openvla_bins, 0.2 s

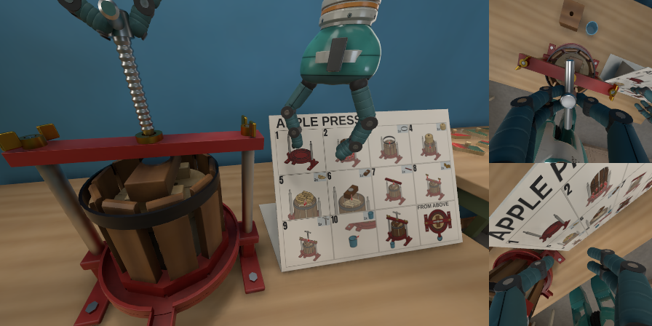R 119 -32 278, 0 88 47, 89 22 -41, 50, tips 0 -34 146, 12 33 147, -12 33 147. L -123 -141 172, -1 88 47, 90 -20 39, 12, tips 0 15 144, 12 -15 146, -12 -14 145. Base. Head 0 28. Camera 344, 0 -88 -47

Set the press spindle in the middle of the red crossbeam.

128 128 128 128 128 128 101 128 128 128 128 128 128 128 128 128 128 129 128 128 128 128 0 128 128 128 128 128 128 128 128 128 128 128 128 128 128
